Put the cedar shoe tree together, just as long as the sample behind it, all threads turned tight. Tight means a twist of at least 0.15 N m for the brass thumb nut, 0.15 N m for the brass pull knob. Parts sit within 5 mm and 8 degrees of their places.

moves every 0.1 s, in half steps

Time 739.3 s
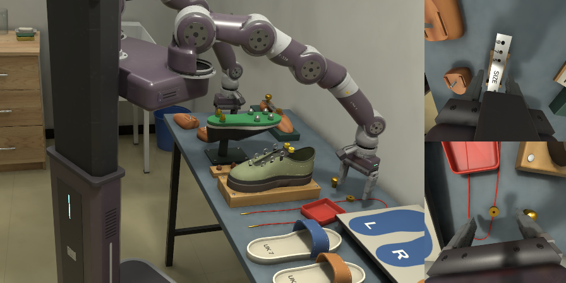C526 R629679553500600500441500580087e573580549 L533679654499600500595501532050e492569636

L498512501
hold
hold
hold
hold
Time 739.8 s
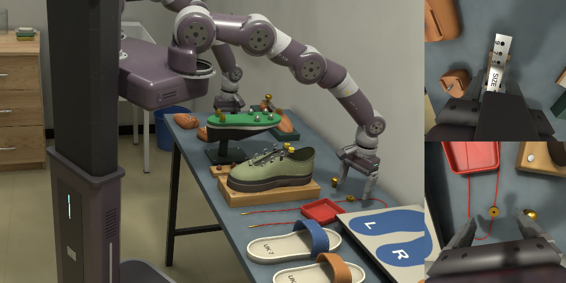C526 R629679553500600500441500580087e573580549 L533681654500600500595500532050e492571637

L497498499499498498460
L497498499499498498460
L496498502500500500468
hold
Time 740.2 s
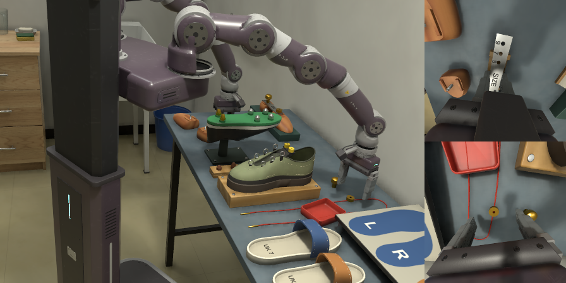C526 R629679553500600500441500580087e573580549 L533681654500600500594500533025e492571637

L497494499502502499500
L497488499502504499500
L497478499500516500500
L497468499498534501500
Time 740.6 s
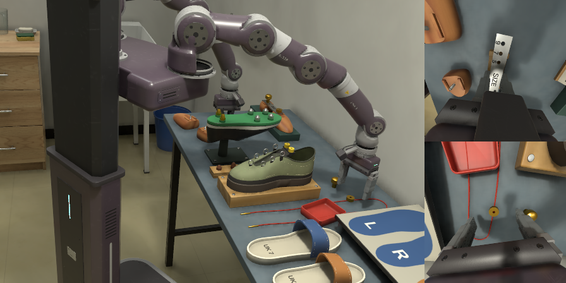C526 R629679553500600500441500580087e573580549 L533679654500600500596500527025e492568636

L496462500498554501500
L494462501498572501500
L494464501497580499500
L488466499497582499500
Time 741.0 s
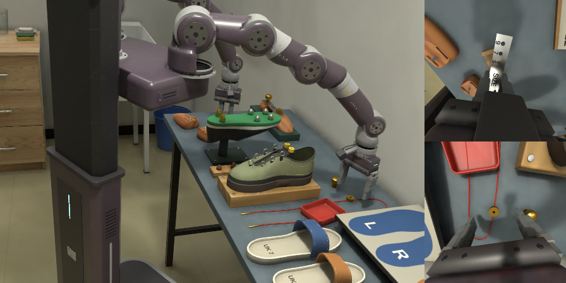C526 R629679553500600500441500580087e573580549 L533672654500600500599500484025e491560637

L481472497500582500500
L474480496500584500500
L468488497498584501500
L463492497498584501500
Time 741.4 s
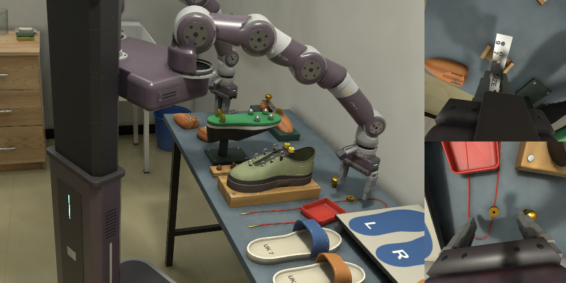C526 R629679553500600500441500580087e573580549 L527667653500600500564500423025e489554637

L461496496498584501500
L462498497500584500500
L463500497499582498500
L463502495497582499500
